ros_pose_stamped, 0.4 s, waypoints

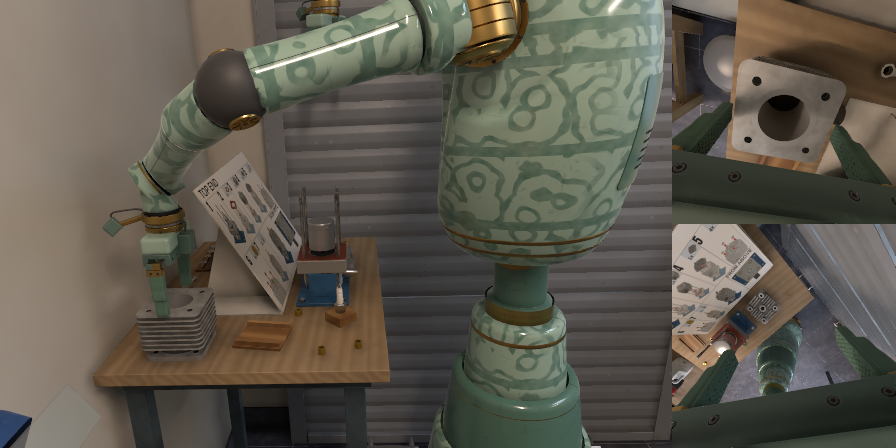R 520 -170 468, 0 0 -100, 1 -100 0, 110. L 503 394 107, 1 0 -100, 50 -87 0, 110. Base. Camera -186 928 485, 52 -80 -31, -85 -53 -4
right_pose: {position: {x: 0.5200, y: -0.1697, z: 0.4683}, orientation: {x: 1.000, y: 0.007, z: -0.001, w: 0.000}}
right_gripper: {position: 0.1100}
left_pose: {position: {x: 0.5035, y: 0.3937, z: 0.1067}, orientation: {x: -0.966, y: -0.257, z: -0.003, w: 0.000}}
left_gripper: {position: 0.1096}
base: {forward: 0.0000, left: 0.0000, turn_left: 0.000}

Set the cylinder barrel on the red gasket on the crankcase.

right_pose: {position: {x: 0.5200, y: -0.1700, z: 0.4683}, orientation: {x: 1.000, y: 0.007, z: -0.001, w: 0.000}}
left_pose: {position: {x: 0.5041, y: 0.3938, z: 0.0746}, orientation: {x: -0.966, y: -0.258, z: 0.001, w: 0.000}}
base: {forward: 0.0002, left: 0.0000, turn_left: 0.000}
